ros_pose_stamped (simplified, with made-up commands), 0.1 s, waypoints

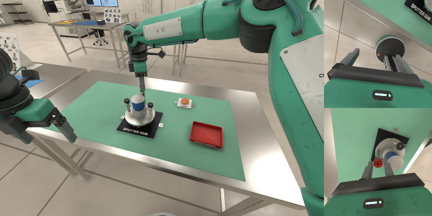R 642 75 182, -1 1 -100, -99 -16 1, 32. L 347 300 206, 0 0 -100, 0 -100 0, 110. Camera 138 0 502, 74 -2 -68, -3 -100 0
right_pose: {position: {x: 0.6422, y: 0.0747, z: 0.1818}, orientation: {x: -0.762, y: 0.648, z: 0.006, w: 0.001}}
right_gripper: {position: 0.0320}
left_pose: {position: {x: 0.3468, y: 0.3000, z: 0.2064}, orientation: {x: 1.000, y: 0.001, z: -0.001, w: 0.000}}
left_gripper: {position: 0.1100}

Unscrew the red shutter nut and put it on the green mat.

right_pose: {position: {x: 0.6415, y: 0.0746, z: 0.1817}, orientation: {x: -0.763, y: 0.646, z: 0.006, w: 0.001}}
right_gripper: {position: 0.0000}
left_pose: {position: {x: 0.3468, y: 0.3000, z: 0.2064}, orientation: {x: 1.000, y: 0.001, z: 0.000, w: 0.000}}
